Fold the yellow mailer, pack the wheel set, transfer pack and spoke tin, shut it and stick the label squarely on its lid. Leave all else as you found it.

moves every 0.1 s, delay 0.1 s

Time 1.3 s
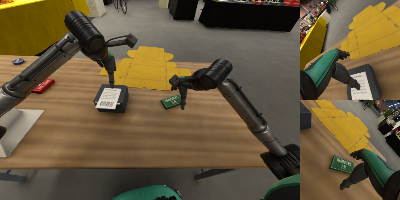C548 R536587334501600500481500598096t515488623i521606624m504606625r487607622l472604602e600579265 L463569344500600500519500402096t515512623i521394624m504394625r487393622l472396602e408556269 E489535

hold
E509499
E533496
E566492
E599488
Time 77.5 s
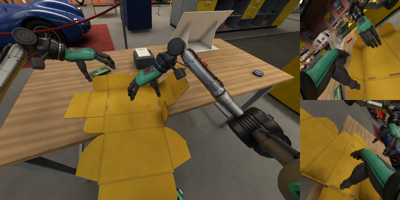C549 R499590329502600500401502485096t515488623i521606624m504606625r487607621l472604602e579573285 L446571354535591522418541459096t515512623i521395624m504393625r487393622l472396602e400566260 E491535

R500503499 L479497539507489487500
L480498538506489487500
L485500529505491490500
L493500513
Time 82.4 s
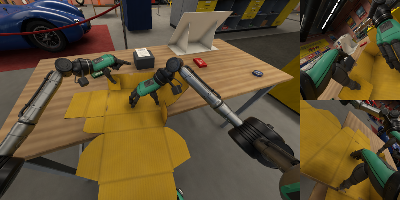C549 R498598329498600501401498486096t515488623i521605624m504606626r487607621l472604602e580576282 L468578363548579538438561451072t516512622i515394624m506456574r490460566l478461560e409578258 E491535

L499501501t502496502
Lt499497501
Rm499503500
Lt497498500
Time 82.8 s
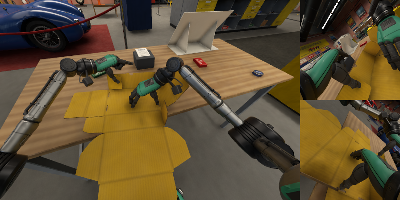C549 R498598329498600501401498486096t515488623i521605624m504606626r487607621l472604602e580576282 L470579364548579538438561451068t518509624i515394624m506456574r490460566l478461560e410578258 E491535

L499501502t498499500
L498501503t498500500
hold
Rm500503501 Lt498500499
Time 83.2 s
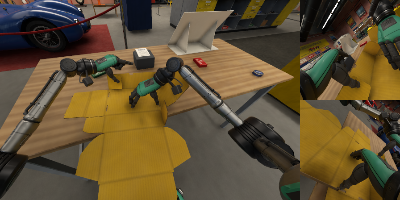C549 R498598329498600501401498486096t515488623i521605624m504606625r487607621l472604602e580576282 L469579364548579538438561451067t517508624i515394624m506456574r490460566l478461560e410578259 E491535

hold
Lt498499500
hold
hold
hold
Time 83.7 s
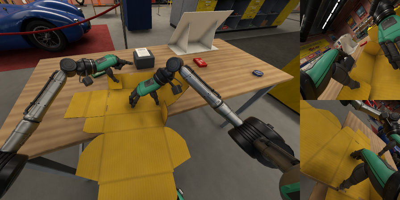C549 R498598329498600501401498486096t515488623i521605624m504606625r487607621l472604602e580576282 L469579364548579538438561451068t515508623i515394624m506456574r490460566l478461560e410578259 E491535

Rt499500500
Rm499504501
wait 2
Rt500500499
hold
Rt501500500
hold
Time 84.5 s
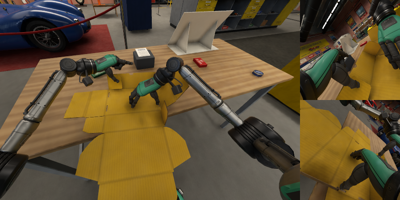C549 R498598329498600501401498486096t515488622i521605624m504606626r487607621l472604602e580576282 L469579365548579538438561451067t515507623i515394624m506456574r490460566l478461560e410578259 E491535

Rm499504500
Lt500499500
Lt500499500
hold
hold
Rt499500500
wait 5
Rt500500499
hold
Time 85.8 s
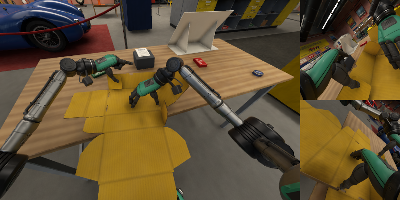C549 R498598329498600501401498486096t515488623i521605624m504606625r487607621l472604602e580576282 L469579365548579538438561451067t515507623i515394624m506456574r490460566l478461560e410578259 E491535

Rm500504501
Rt500500501 Lt501500500
Lt500499501
Rt500500501 L490497491t500489502i500506502
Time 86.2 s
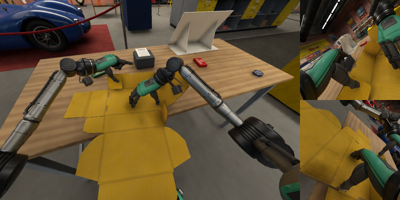C549 R498598329498600501401498486096t515488623i521605624m504606625r487607621l472604602e580576282 L469579365548579538438561451067t516507623i515394624m506456574r490460566l478461560e410578259 E491535

L476491476t500486498i500511502
R499509499m499504500 L464484469t499487493i500512501
L460479471t499490487i500511497
L466482474498505503500t499498495i500510491
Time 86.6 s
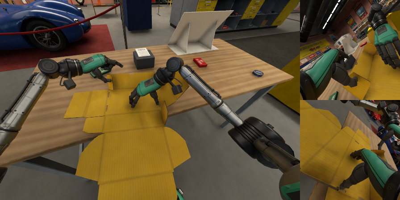C549 R498598329498600501401498486096t515488623i521605624m504606625r487607621l472604602e580576282 L458574354548579539438562451045t516492620i515407626m506456574r490460566l478461560e402578251 E491535

L476489475496510507500t500497493i500509489
L484495477495513510500t500498495i500504492
L489500478494515511500t500498496i500502495
Rt501500500 L491502480494515512500t500494497i500505500m500500499r500500499l501500499
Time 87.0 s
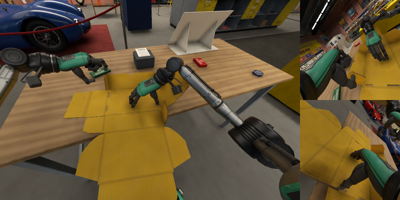C549 R498598329498600501401498486096t515488623i521605624m504607625r487607621l472604602e580576282 L448570342542587526423549460035t515487610i515418614m506456574r490460566l478461560e393571247 E491535

L492503480494514512500t500500499i500501497m501500500
L492504479494514511500t500496500i500504499m500500499
L493505478494514511500t500493500i501508498m500500497r500500497l500500497
L493509473495513512500t500502500i500498499m500500501r500500501l500500501
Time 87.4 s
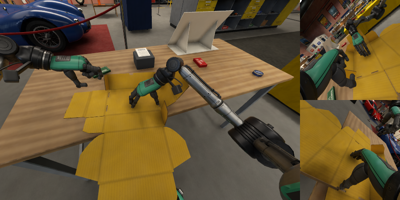C549 R498598329498600501401498486096t515488623i521605624m504607625r487607621l472604602e580576282 L445571331530595511409532475027t515482610i516424612m506456573r490460565l479461558e391566249 E491535

L493515467495513512500r500500501l500500501
L493521462496509510500m500500502e486495479
Rt500499499 L495528459497504508500
L496533459498502506500
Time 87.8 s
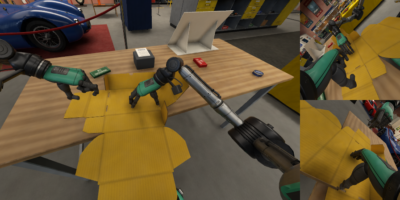C549 R498598329498600501401498486096t515488623i521605624m504607625r487607621l472604602e580576282 L442580315515599503402516486034t515486609i515419611m506457575r490460566l479461559e385564239 E491535

Rt500500499 L497535461498501505500
Rt500500501m499504501 L498536472499500503500
L499537488
L500532499
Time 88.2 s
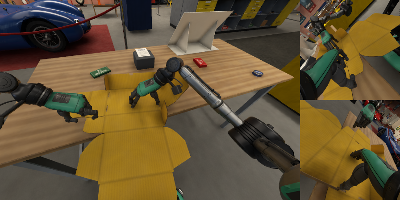C549 R498598329498600501401498486096t515487622i521605624m504606625r487607621l472604602e580576282 L441594303510599502402511486034t515487609i515419611m506457575r490460566l479461559e381563228 E491535

L501524502499500500500
L500514501
L500507501
hold
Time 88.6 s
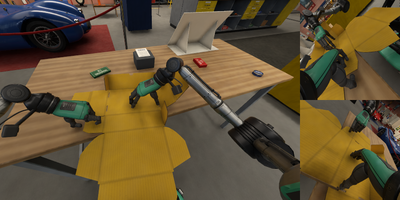C549 R498599329498600501401498486096t515487623i521605624m504606625r487607621l472604602e580576283 L441601303510599502402510486033t515486608i515419611m506457575r490460566l479461559e382566226 E491535

Lt500501502
hold
Lt500502503
hold
L500506501
Lt500502503
R499510500m500504500 L502505501
R499513500 L506504502
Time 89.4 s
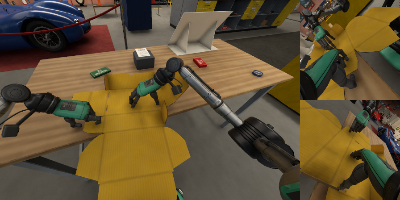C549 R498598329498600501401498486096t515487623i521605624m504607625r487607621l472604602e580576283 L441601303509600502401509486033t515486608i515419611m506457575r490460566l479461559e382566226 E491535

R499514500 L509503503t500502503
Rt500501500 L511502503
L510502503
L507502502
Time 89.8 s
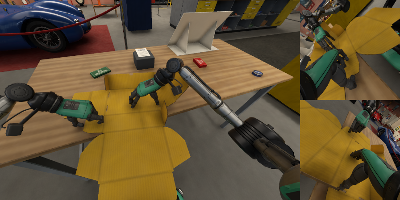C549 R498599329497600501401498486096t515487623i521605624m504606625r487607621l472604602e580577282 L444601304509600502401509486036t515489610i515419611m506457575r490460566l479461559e383567228 E491535

L506501502500500497500t501497501
Rt500502501 L505498502500500494500t501496500
L504494502500500491500t501494499
L503490501501500489500t500492497
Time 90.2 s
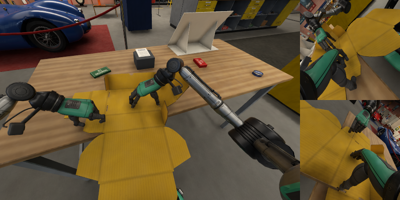C549 R498599329497600501401497486096t515486623i521605624m504606625r487607621l472604602e581577282 L445599304513599502402513486040t515492613i515419611m506457575r490460566l479461559e383567227 E491535

Rt499503500 L504486501502501487500t500491496
Rm498505501 L506484501502501485500t500490495
L507483502502500483500t499491495
Rt501503501m499506502 L508483503502500484500t498492495
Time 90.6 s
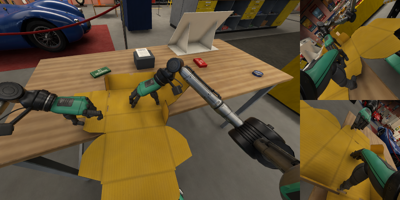C549 R499599329497600501401498486096t514487622i521605624m504605625r487607621l472604602e581577282 L446594304528596505405529487037t518490611i515419611m506457575r490460566l479461559e383568225 E491535

Rt501504501m499507501 L511484503501500485500t498492496e504507498
Rt502504501 L514486504501500487500e504507500
Rt502504501m500508501 L512492504501501491500t498496500
Rt502503501 L508499503500501495500t498499501
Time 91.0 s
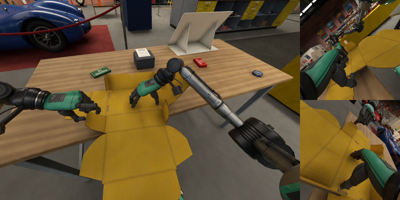C549 R499599330497600502401497486096t514490623i521605624m503605625r487607621l472604602e581577283 L449585304547588508413547487030t517483606i515419611m506457575r490460566l479461559e384570223 E491535

Rt502502500m500507500 Lt498501502
Rm500507500 Lt498502502
Rt502501500 Lt498503503
Rt503502501 Lt498504503
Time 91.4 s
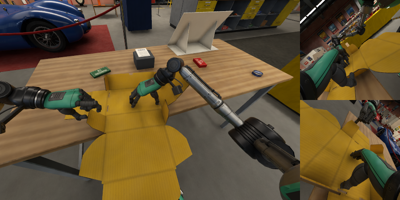C549 R499598330497600502401498486096t514491623i521605624m503606626r487607621l472604602e580577283 L451583304550586508414550488029t516482606i515419611m506457575r490460566l479461559e384570223 E491535

Rt503501501m501507500 L502505503t498504503
Lt498504503
Rm501508499
L500505502t498503504
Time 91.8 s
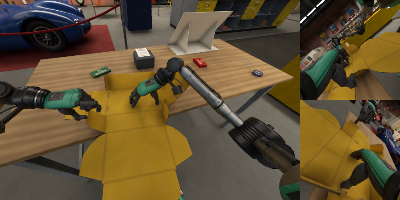C549 R499598330497600502401498486096t515490623i521605624m504606626r487607621l472604602e581577283 L451583304550586508414550488032t516485607i515419611m506457575r490460566l479461559e384570223 E491535

L491506499499499501500
L482511497499498504500t498502503
L481522497499499506500t499500501
Rm500508500 L486531498499500506500t500499499
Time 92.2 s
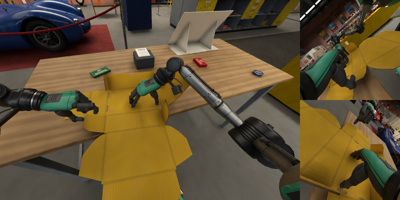C549 R498598329498600502401498486096t516491623i521605624m504606625r487607621l472604602e580576282 L447586303547588508413547486036t515488611i515419611m506457575r490460566l479461559e382568220 E491535

L497529501499500505500t501498498
L507521503
L513510504
L514500504500500501500
